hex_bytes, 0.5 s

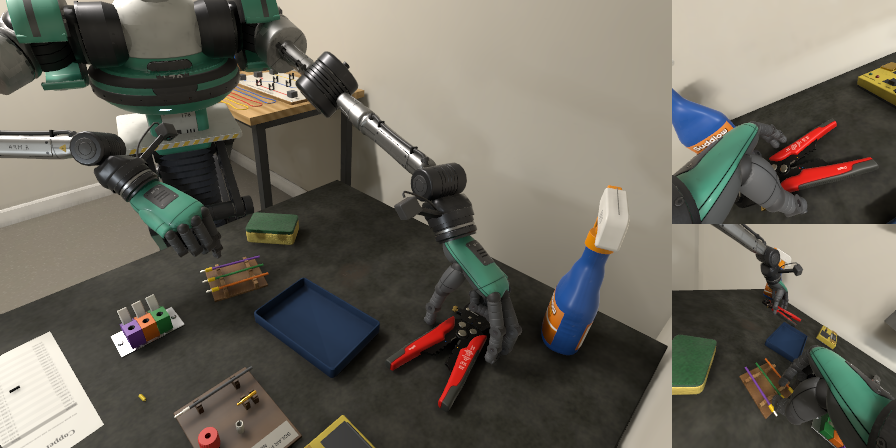R -211 395 533, 26 96 9, 82 -17 -55, 6, tips 15 32 124, 16 62 126, 6 43 74, -10 40 66, -21 39 60. L 181 441 393, -18 95 -25, -71 5 70, 84, tips 16 3 124, 24 -97 125, 6 -97 125, -10 -40 66, -21 -39 60. Base. Camera 457, 0 54 84, 100 0 0

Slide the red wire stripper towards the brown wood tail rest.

80A7DA79C779A7ADB2EFF8008008008008008008008008008008008008008008008008008008008008001FF800800800800800800800800800800800800800800800800800800
